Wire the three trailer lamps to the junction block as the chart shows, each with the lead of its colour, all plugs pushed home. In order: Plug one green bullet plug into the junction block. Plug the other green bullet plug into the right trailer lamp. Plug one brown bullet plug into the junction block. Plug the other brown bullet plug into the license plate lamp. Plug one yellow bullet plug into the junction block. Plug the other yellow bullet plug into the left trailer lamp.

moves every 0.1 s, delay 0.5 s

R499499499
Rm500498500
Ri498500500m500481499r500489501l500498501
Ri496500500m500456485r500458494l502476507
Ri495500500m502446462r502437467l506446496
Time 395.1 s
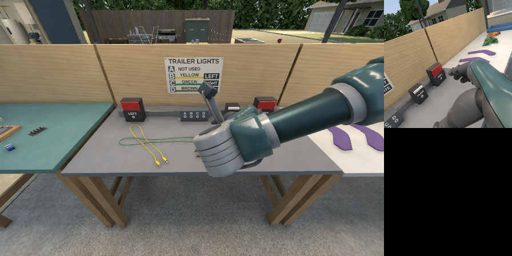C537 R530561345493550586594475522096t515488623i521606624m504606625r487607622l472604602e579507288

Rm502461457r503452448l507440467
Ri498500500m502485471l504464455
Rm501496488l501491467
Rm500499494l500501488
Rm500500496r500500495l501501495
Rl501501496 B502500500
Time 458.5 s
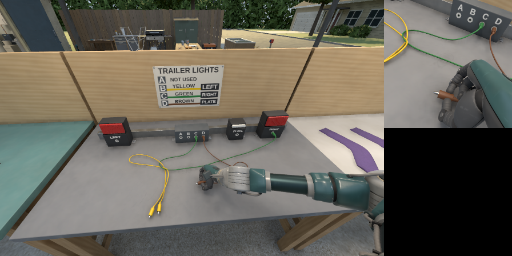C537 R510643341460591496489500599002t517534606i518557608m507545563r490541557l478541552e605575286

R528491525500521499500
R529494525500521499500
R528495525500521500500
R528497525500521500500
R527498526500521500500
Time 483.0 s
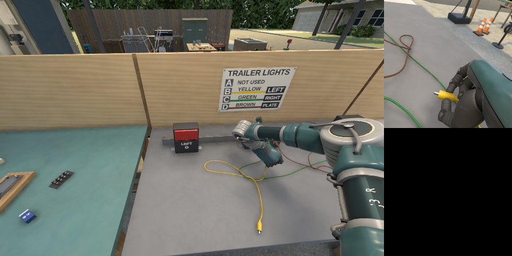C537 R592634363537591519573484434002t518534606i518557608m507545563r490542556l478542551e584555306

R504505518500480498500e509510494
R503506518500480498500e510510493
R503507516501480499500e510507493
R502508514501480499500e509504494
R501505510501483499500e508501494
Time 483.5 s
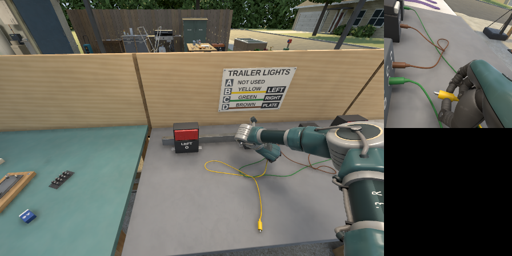C537 R595637373530591530591482463002t518534606i518557608m507545563r490542556l478542551e588558304

R500503506501487499500e507501495
R499501502e503501496
R500500499500498500500
hold
hold
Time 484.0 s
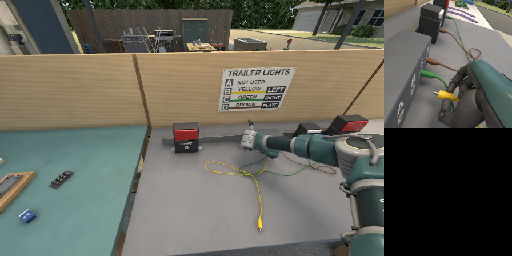C537 R596641383520590538598480498002t518534606i518557608m507545563r490542556l478542551e593560300

R499499499
R499499500
R498500505502503500500
R497501511503507500500
R496501512502506500500
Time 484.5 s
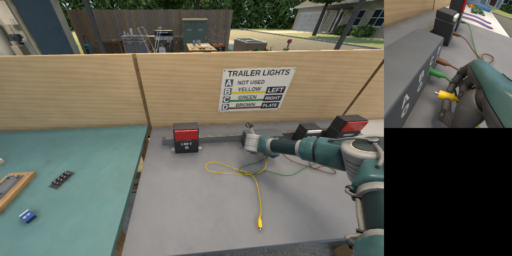C537 R596642384517590540598479506002t518534606i518557608m507545563r490542556l478542551e594561299

R497500511
R499498508
R499498507
R498499504
hold
hold
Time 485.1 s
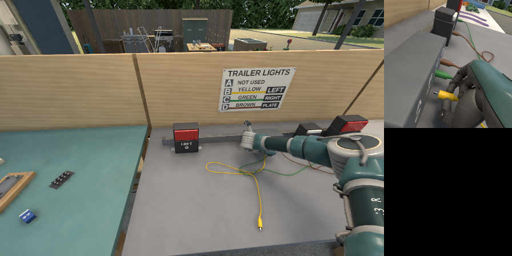C537 R595642388519589541598479499002t518534606i518557608m507545563r490542556l478542551e590563302

hold
R499499500
R499499495
R500499489500499500500
R501499482499496500500
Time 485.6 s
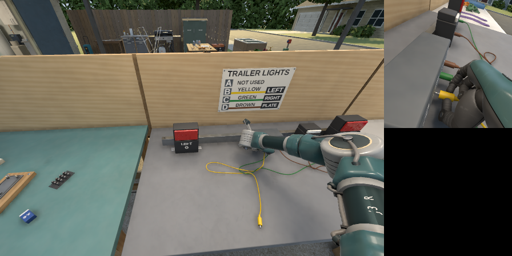C537 R595642391519589541598479499002t518534606i518557608m507545563r490542556l478542551e587564305

R502498480498493500500
R501498486
hold
hold
hold
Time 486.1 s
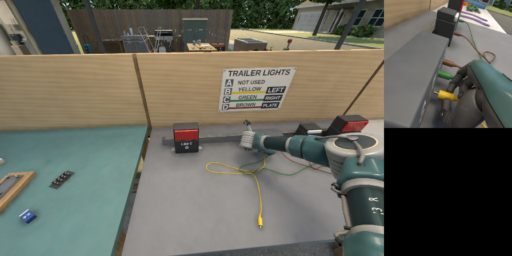C537 R596642387518589541598479501002t518534606i518557608m507545563r490542556l478542551e591562301

hold
R498499504501503500500
R498499510501506500500
R497499513
R498499511
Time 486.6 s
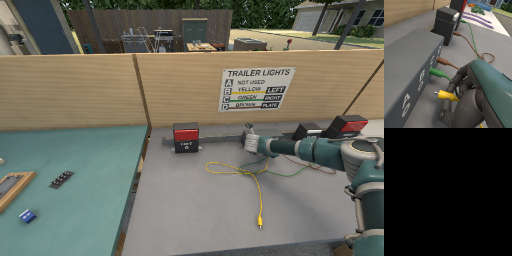C537 R596642384516590541598480506002t518534606i518557608m507545563r490542556l478542551e594561299

R499499508
R499499507
hold
hold
R498499501501500500500
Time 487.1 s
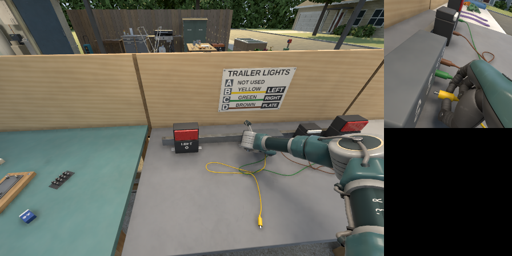C537 R595642389518590540598480500002t518534606i518557608m507545563r490542556l478542551e589563303

hold
hold
hold
R499498495
R500498489
